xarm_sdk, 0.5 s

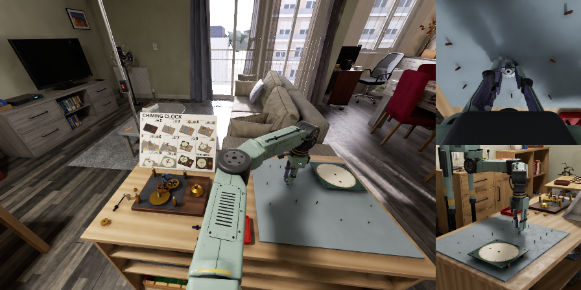R 727 -437 56, 0 0 -100, -96 26 0, 26. Base. Camera 244 -14 606, 82 -13 -56, -16 -99 0
arm.set_servo_cartesian([727.3, -436.8, 56.2, -179.8, 0.2, -105.2])
arm.set_gripper_position(183)
base.move(0.0, 0.0, 0.0)

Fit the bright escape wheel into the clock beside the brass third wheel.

arm.set_gripper_position(56)
base.move(-0.1, 0.1, 0.0)
